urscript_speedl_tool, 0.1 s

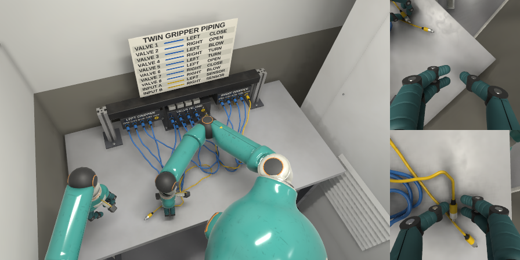R -80 1112 399, 1 100 1, 11 1 -99, 19, tips 0 -19 145, 12 17 146, -12 17 146. L -290 927 318, -1 100 0, -55 0 -83, 15, tips 0 17 146, 12 -16 146, -12 -15 147. Base. Camera 1128, 2 82 58, 100 -2 0

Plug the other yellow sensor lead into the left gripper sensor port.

speedl(in_tool([-0.009, -0.019, 0.000, 0.00, 0.01, 0.17]), a=5) # right
rq_move(217) # right
set_thumb([0.000, 0.000, 0.000]) # right
set_index([0.000, 0.000, 0.000]) # right
set_middle([0.000, 0.000, 0.000]) # right
speedl(in_tool([0.000, 0.000, 0.000, 0.00, 0.00, 0.00]), a=5) # left
rq_move(224) # left
set_thumb([0.000, 0.000, 0.000]) # left
set_index([0.000, 0.000, 0.000]) # left
set_middle([0.000, 0.000, 0.000]) # left
set_base([0.000, 0.000, 0.00])
